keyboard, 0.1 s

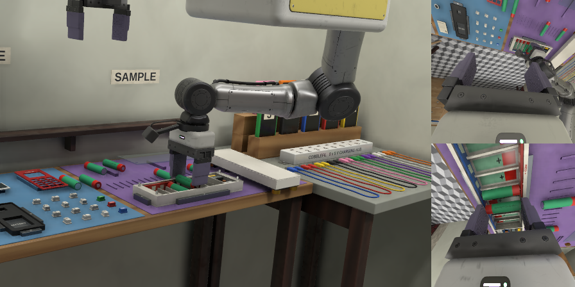R -27 362 1266, 0 100 0, -68 0 74, 64. L -224 73 1202, 0 100 0, 68 0 73, 94. Base. Camera 405, 2 22 98, 100 -9 0

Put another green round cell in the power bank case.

R> f2 x10
